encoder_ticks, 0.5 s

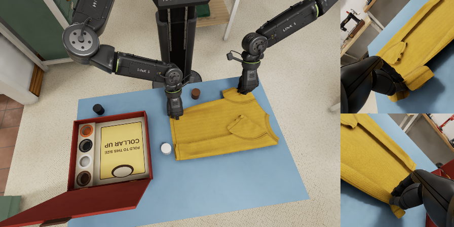R joints 77 29 -115 109 33 -66 100, 458 -66 832, -11 0 -99, 99 2 -11, 0, tips 13 30 105, 18 42 105, 5 44 106, -11 39 102, -23 40 92. L joints 79 63 -118 130 26 -63 91, 398 216 868, -11 0 -99, -99 -2 11, 0, tips 14 -31 105, 19 -43 106, 7 -42 106, -11 -38 102, -23 -40 92. Torso joints 770. Base. Camera 761 -108 1529, -40 1 -91, 12 99 -4
2922,2382,735,3285,2426,1292,3188,0,13,30,105,18,42,105,5,44,106,-11,39,102,-23,40,92,2948,2763,711,3531,2346,1331,3084,0,14,-31,105,19,-43,106,7,-42,106,-11,-38,102,-23,-40,92,770,0,0,2048

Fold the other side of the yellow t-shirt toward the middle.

2950,2376,755,3238,2548,1324,3105,0,17,67,85,15,23,95,4,32,100,-11,39,102,-23,40,92,3029,2720,744,3433,2566,1358,2953,0,17,-66,85,15,-23,96,4,-32,100,-11,-39,102,-23,-40,92,771,0,0,2048
